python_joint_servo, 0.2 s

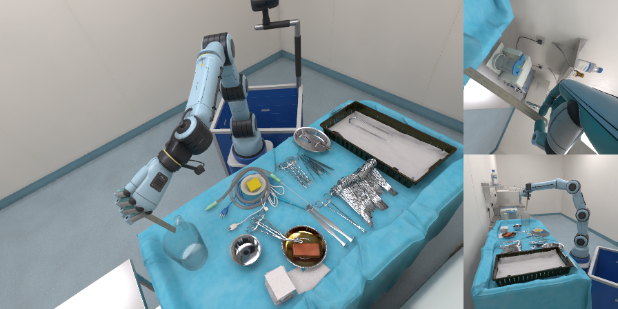R joints -6 4 11 82 -73 46 7, 959 -128 346, 16 -92 -37, 98 18 0, 3, tips 21 40 127, 22 67 129, 8 53 77, -12 51 68, -26 49 62. Camera 1219 332 848, -63 -29 -71, -21 96 -21
arm.servo_j([-0.096, 0.070, 0.190, 1.433, -1.272, 0.810, 0.114])
arm.gripper.move(0.003)
arm.move_thumb(0.021, 0.040, 0.127)
arm.move_index(0.022, 0.067, 0.129)
arm.move_middle(0.008, 0.053, 0.077)
arm.move_ring(-0.012, 0.051, 0.068)
arm.move_little(-0.026, 0.049, 0.062)

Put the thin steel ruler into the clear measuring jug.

arm.servo_j([-0.108, 0.068, 0.221, 1.452, -1.328, 0.808, 0.187])
arm.gripper.move(0.000)
arm.move_thumb(0.021, 0.042, 0.126)
arm.move_index(0.022, 0.065, 0.128)
arm.move_ring(-0.012, 0.050, 0.068)
arm.move_little(-0.025, 0.049, 0.062)
